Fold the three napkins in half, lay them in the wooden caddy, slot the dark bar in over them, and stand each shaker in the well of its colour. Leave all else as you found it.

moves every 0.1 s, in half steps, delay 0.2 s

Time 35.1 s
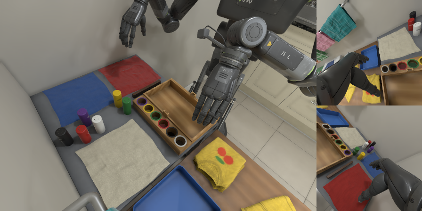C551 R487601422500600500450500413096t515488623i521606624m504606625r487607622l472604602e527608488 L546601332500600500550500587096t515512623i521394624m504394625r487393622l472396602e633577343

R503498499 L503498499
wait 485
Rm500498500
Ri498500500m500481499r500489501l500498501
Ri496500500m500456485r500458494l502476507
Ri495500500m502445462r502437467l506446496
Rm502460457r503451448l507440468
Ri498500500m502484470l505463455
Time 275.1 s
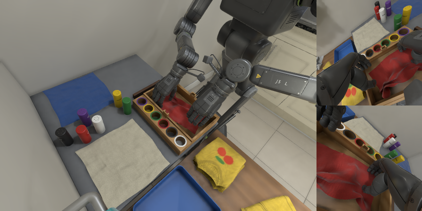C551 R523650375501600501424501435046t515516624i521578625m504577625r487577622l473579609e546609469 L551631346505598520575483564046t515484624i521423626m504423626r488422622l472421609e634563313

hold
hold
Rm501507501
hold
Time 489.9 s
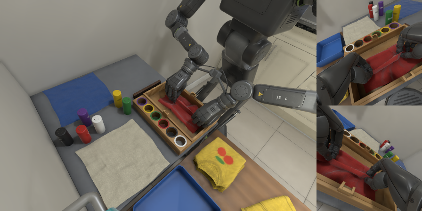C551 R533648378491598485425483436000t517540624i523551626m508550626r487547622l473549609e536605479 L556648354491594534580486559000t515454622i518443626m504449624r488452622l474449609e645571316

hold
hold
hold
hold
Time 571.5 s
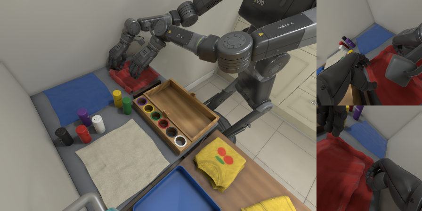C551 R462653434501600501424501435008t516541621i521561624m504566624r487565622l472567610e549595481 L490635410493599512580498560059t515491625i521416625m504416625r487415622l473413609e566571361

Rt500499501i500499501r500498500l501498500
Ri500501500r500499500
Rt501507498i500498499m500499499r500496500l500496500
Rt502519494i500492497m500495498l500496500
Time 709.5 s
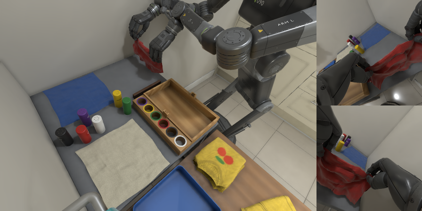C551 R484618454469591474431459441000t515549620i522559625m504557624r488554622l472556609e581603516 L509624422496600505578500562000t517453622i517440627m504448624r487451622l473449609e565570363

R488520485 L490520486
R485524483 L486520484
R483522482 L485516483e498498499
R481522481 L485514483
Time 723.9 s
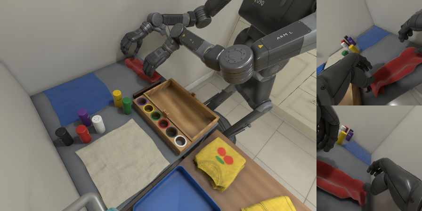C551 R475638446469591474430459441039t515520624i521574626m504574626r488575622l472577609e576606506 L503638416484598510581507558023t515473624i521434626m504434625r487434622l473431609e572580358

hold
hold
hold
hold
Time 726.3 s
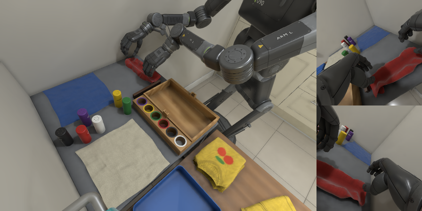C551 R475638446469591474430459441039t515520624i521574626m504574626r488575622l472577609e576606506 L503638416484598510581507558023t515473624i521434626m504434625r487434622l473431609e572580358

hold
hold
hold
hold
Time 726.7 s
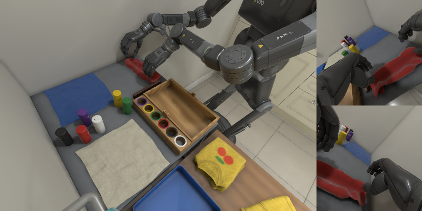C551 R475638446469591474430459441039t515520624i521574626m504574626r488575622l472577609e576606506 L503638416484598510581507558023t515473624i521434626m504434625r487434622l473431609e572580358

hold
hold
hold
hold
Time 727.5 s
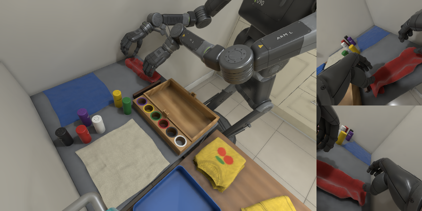C551 R475638446469591474430459441039t515520624i521574626m504574626r488575622l472577609e576606506 L503638416484598510581507558023t515473624i521434626m504434625r487434622l473431609e572580358

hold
R499498497501500498500 L499500497502500497500
R499498494502500497500t500501500i500499500m500499500r500499499l500499500 L498500496503500495500
R497498493504500493500 L494502494503498492500
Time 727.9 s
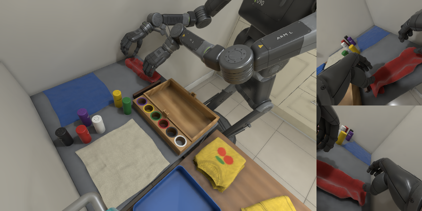C551 R475638446469591474430460441039t515520624i521574626m504574626r488575622l472577609e576606506 L503638416485598510581507558023t515473624i521434626m504434625r487434622l473431609e572580358

R497500493507500493500r500498500l500498500 L494504494504498490500
R495502492507500493500i500499500m500499500 L492506495505498489500
R495506492507500493500t500501500 L492508495505500489500
R495508492507500493500t501506499i500497499m500498499 L493510493505500489500
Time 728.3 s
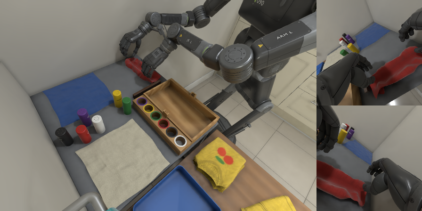C551 R474638446473594477429465439038t515521624i521573626m504573625r488573622l472575609e574606504 L502639415490599512581501559024t515473624i521434626m504434625r487434622l473431609e571580359

R497510493507500493500t500501500i500499500m500499500r500499500l500499500 L494512494504500490500
R497510493506500494500t500504500i500498500m500499500 L493514496504498490500
R499514494504500493500t500498500i500500501 L495516497503498492500
R500514496 L498518496
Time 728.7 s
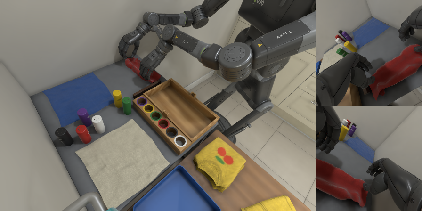C551 R473640445478596481427471438033t515523624i521571625m504572625r488572622l472574609e571605502 L500642414498599515581493559024t515473624i521434626m504434625r487434622l473431609e571580360

R502516497t500498500 L499518497501500498500
R503518499502500501500 L499518497
R503518499i500500499 L501518498e499500509
R503518499 L501518498
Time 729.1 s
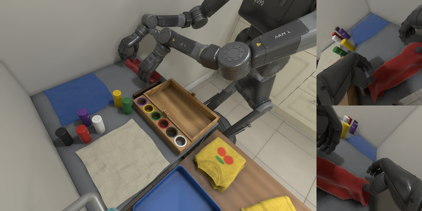C551 R473644444481597483426474438034t515522624i521571626m504572625r488572622l472574609e569605500 L499646414501599516580490559024t515473624i521434626m504434625r487434622l473431609e571580362

R501518498 L501516498
R501516498 L503514499
R503512499t500502500i500498500m500497500r500497500l500497500 L503512499t500497500i500502500m500502500r500502500l500502500
Rt500504500i500499500m500499500r500495500l500495500 L504506500t501495499i500503499r500506500l500507500
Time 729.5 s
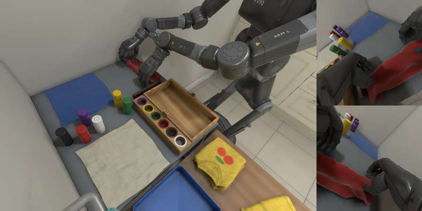C551 R472648444480597483426474437034t515522624i521571625m504572625r488572622l472574609e570606500 L499650414501599516580490559024t515473624i521434626m504434625r487434622l473431609e571581364

Rt501513497i500495499m500497499r500495500l500495500 L506500502t500498500i500503500m500502500r500502500l500502500
Rt500503500i500497500m500496500 L507496504t500497500i500502500r500504500l500505500
Rt500502501i500497501r500496500l501496500 L506498502t501489497i500506498m500503498r500504500
Ri500498501m500496501r500496500l501496500 L506498502t500497500i500504500m500505500r500503500
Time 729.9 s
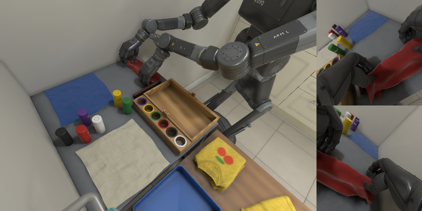C551 R473650444480597483427474437023t516530623i521568624m504569625r488567622l472569609e570606499 L499651415501599516580490559018t515470624i521437625m504436625r487437622l473435609e572582365

Rt500502500i500496500m500495500r500495500l500495500 L506498502i500501500m500501500r500503500l500503500
Rt500504500i500494500m500495500r500496500l500496500 L506496502t501491497i499505498m500503499
Rt500505500i500495500m500494500r500495500l500495500 L506498502t503476490i499513495m501507497r500503500l500503500
Ri500495500m500495500 L506498502t504472487i499515495m501508497
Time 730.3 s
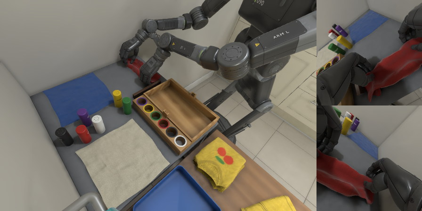C551 R473650444480597483427474437018t515530624i521564625m504563625r488562622l472564609e570606499 L500651415501599516580490559010t515465624i521441625m504439625r487442622l473440609e572582365

Rt500504500i500495500 Lt503478489i500513495
R503498499t501511496i500493498m500497498r500495500l500495500 Li499515494m500505498r500502500l499502500
Rt502523491i499488495m500494497r500495500l500495500 Lt503480489i499516493m500505498r500502500l499502500
Rt503530486i499484493m500491496r500495500l500495500 Lt503480490r500502500l500502500
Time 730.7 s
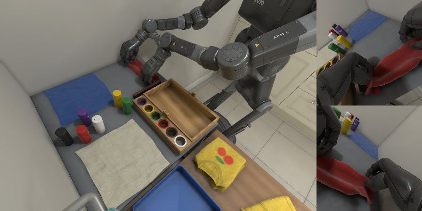C551 R473650444480597483427474437007t515535624i521558626m504557625r488558622l472560609e570606499 L501651416501599516580490559000t516454620i521443625m505444623r487444622l473442609e572582365

Li500517493m500506498l500502500
Lr500501500
Rt504523488i498484493m501494498r500498500l500499500 Lt502479489i498518493r500502500
Rl500499500 Lm500505498l500501500
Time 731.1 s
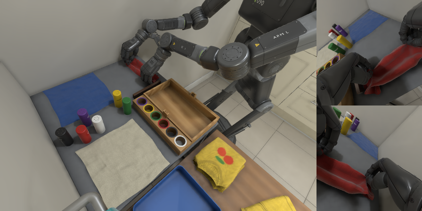C551 R473650444480597483427474437000t515546621i522555625m504553623r488552622l472554609e570606499 L501651416501599516580490559000t517453620i523443625m504446623r487446622l472445609e572582365

Ri498483493m501493498l500498500 Lt502479489
Rt505523487 Li498519492l500501500
Rm500493497r500499500 Lr500501500l500501500
Rt505524487i500482492
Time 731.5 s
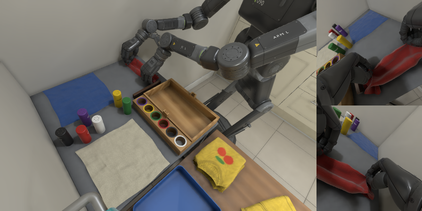C551 R473650444480597483427474437000t514546621i520556625m504552624r488550622l472552609e570606499 L501651416501599516580490559000t516453621i521443625m504447623r487448622l472446609e572582365

Rl500499500 Ll500501500
Rm501493497
Ri502481492r500499500
hold
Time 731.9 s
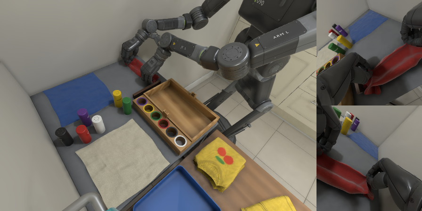C551 R473650444480597483427474437000t513546621i518556625m503552624r488550622l472551609e570606499 L501651416501599516580490559000t515453621i519443625m503447623r487449622l472447609e572582365

hold
Rt506525487m501493497
hold
hold
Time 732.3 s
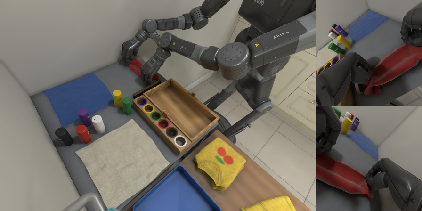C551 R473650444480597483427474437000t513545622i518556625m504552624r488549622l472551609e570606499 L501651416501599516580490559000t515453621i519443625m503447623r487449622l473447609e572582365

hold
hold
R503492499 L503492499
R501488498 L501486498
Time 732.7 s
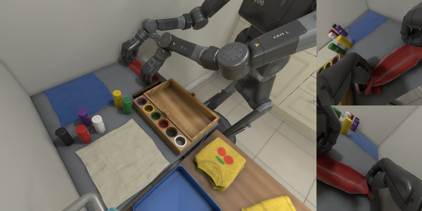C551 R473650444480597483427474437000t513546622i518556625m504552624r488549622l472551609e570606499 L501651416501599516580490559000t515453621i519443625m503447623r487449622l473447609e572582365

R501484498 L500478496
R499482497 L499476494
R499480497 L497476493
R498480496 L495478492
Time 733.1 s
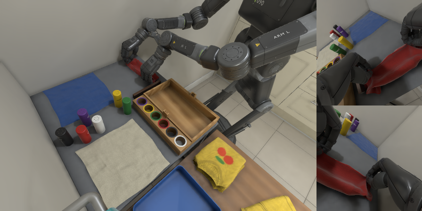C551 R473648444480597483426474437000t513546622i518556625m504552624r488549622l472551609e570606500 L501649415501599516580490559000t515453621i519443625m503447623r487449622l473447609e572582364

R495482492 L493478488
R490484489 L490480486
R487486487 L487484482
R487488487 L486488481
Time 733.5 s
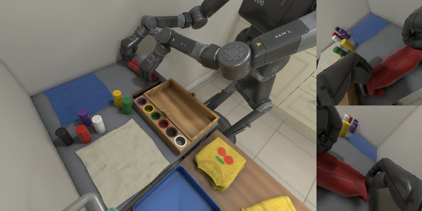C551 R472645443480597483426474437000t513546622i518556625m504552624r488549622l472551609e569605499 L499645414501599516580490559000t515453621i519443625m503447623r487449622l473447609e571580362

R489492488 L487492482
R490492489 L490494486
hold
L500496496
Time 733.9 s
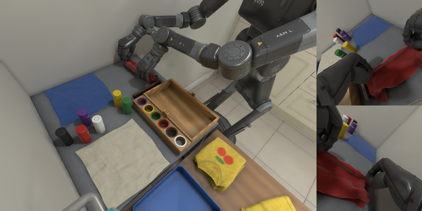C551 R469643441480597483427474437000t513546622i518556625m504552624r488549622l472551609e566604497 L496643411501599516580489559000t515453621i519442625m503447623r487449622l473447609e570579361

hold
hold
hold
hold
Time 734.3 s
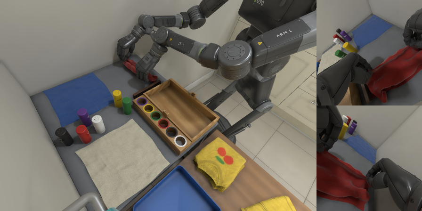C551 R468643440480597483427474437000t513546622i518556625m504552624r488549622l472551609e565604496 L495643410501599516580490559000t515453621i519442625m503447623r487449622l473447609e570578361

hold
hold
hold
hold
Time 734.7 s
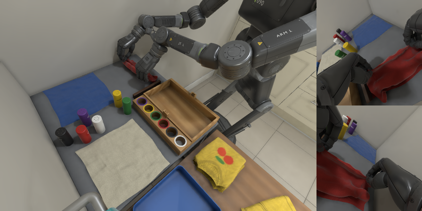C551 R468643440480597483427474437000t513546622i518556625m504552624r488549622l472551609e565604496 L495643410501599516580490559000t515453621i519442625m503447623r487449622l473447609e570578361

hold
hold
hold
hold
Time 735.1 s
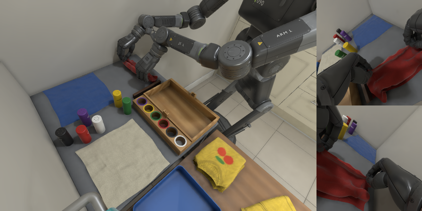C551 R468643440480597483427474437000t513546622i518556625m504552624r488549622l472551609e565604496 L495643410501599516580490559000t515453621i519442625m503447623r487449622l473447609e570578361

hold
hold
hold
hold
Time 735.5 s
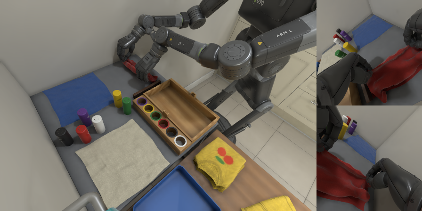C551 R468643440480597483426474437000t513546622i518556625m504552624r488549622l472551609e565604496 L495643410501599516580490559000t515453621i519442625m503447623r487449622l473447609e570578361

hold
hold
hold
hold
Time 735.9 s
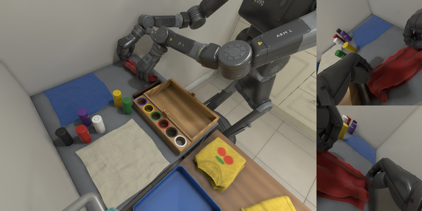C551 R468643440480597483427474437000t513546622i518556625m504552624r488549622l472551609e565604496 L495643410501599516580490559000t515453621i519442625m503447623r487449622l473447609e570578361

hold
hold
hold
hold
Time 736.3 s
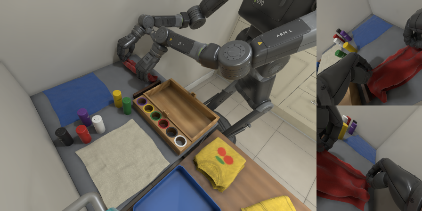C551 R468643440480597483427474437000t513546622i518556625m504552624r488549622l472551609e565604496 L495643410501599516580490559000t515453621i519442625m503447623r487449622l473447609e570578361

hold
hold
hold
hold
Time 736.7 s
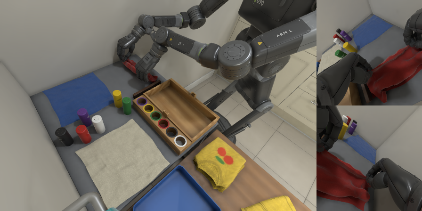C551 R468643440480597483427474437000t513546622i518556625m504552624r488549622l472551609e565604496 L495643410501599516580490559000t515453621i519442625m503447623r487449622l473447609e570578361

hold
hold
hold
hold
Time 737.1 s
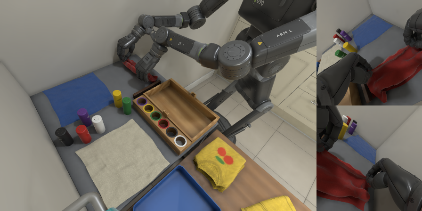C551 R468643440480597483427474437000t513546622i518556625m504552624r488549622l472551609e565604496 L495643410501599516580490559000t515453621i519442625m503447623r487449622l473447609e570578361

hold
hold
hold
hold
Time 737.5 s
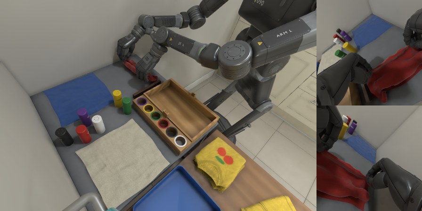C551 R468643440480597483427474437000t513546622i518556625m504552624r488549622l472551609e565604496 L495643410501599516580490559000t515453621i519442625m503447623r487449622l473447609e570578361

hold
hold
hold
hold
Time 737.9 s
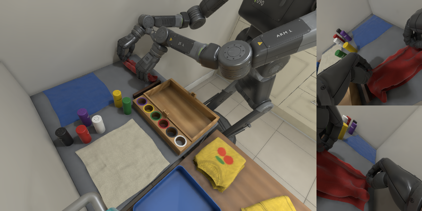C551 R468643440480597483427474437000t513546622i518556625m504552624r488549622l472551609e565604496 L495643410501599516580490559000t515453621i519442625m503447623r487449622l473447609e570578361

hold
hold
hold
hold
